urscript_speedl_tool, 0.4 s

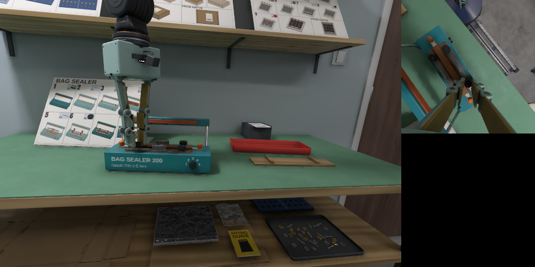R -178 138 517, 0 100 0, -65 0 -76, 22. Base. Camera 237, 1 23 97, 100 -4 0

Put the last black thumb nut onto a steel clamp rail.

speedl(in_tool([0.000, 0.000, 0.009, 0.00, 0.00, 0.00]), a=5)
rq_move(231)
set_base([0.000, 0.000, 0.000])
